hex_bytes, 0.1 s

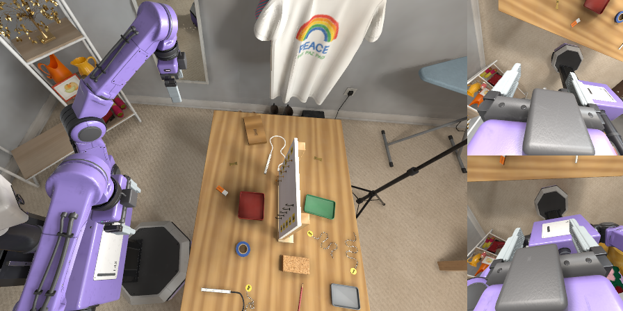R -259 567 137, 0 100 0, 6 0 -100, 94. L -180 539 527, 0 100 0, 6 0 -100, 94. Base. Camera 1831, 0 89 46, 100 0 0

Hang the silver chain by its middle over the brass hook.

80080080080080080000080080080080080080000098A8098AB
